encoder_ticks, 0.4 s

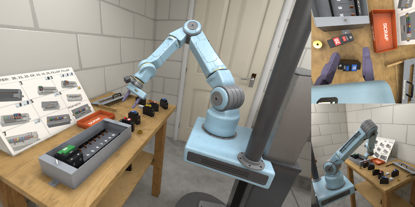R joints 43 44 66 126 -66 11 143, 524 137 1045, 34 54 -77, 91 3 42, 50. Torso joints 595. Camera 104 747 1325, 35 -86 -37, -91 -40 6
2540,2551,2798,3476,1301,2175,3677,50,595

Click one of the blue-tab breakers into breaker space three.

2672,2748,2900,3453,1399,2313,3636,50,596
